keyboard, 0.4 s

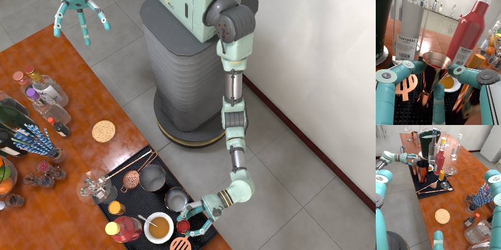R -320 684 575, 21 40 -89, -94 33 -7, 142, tips 0 -82 147, 71 41 147, -71 41 147. L -14 1007 33, -87 9 -48, -38 -74 55, 37, tips 0 24 146, 27 -17 147, -21 -11 146. Camera 1110, 0 93 37, 100 0 0

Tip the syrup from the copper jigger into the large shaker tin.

L> d1 r45 s3 x15 index 1 1 -1 middle 1 -1 0
